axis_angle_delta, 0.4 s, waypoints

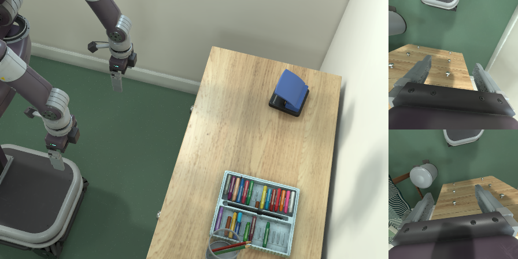R 383 -156 235, 0 0 -100, 0 100 0, 94. L 428 197 161, 0 0 -100, 0 100 0, 94. Camera 825 -794 1490, -8 54 -84, 97 24 7

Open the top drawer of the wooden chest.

right position: 0.0 0.0 -2.0
left position: 0.0 0.0 -2.0
